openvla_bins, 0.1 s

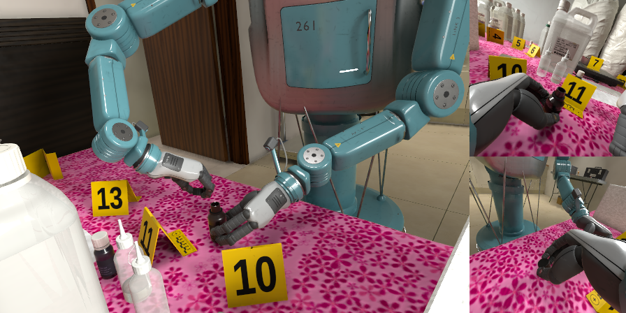R -88 78 724, 21 62 76, 96 0 -26, 18, tips 15 31 124, 21 64 125, 4 64 125. L -27 135 597, -80 47 39, 23 -36 90, 27, tips 15 -26 124, 20 -68 125, 4 -68 124. Camera 363, -9 -93 -35

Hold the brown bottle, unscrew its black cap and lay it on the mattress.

128 132 130 132 128 128 9 128 128 128 128 128 128 128 128 128 128 128 128 128 128 128 31 128 128 128 128 128 128 128 128 128
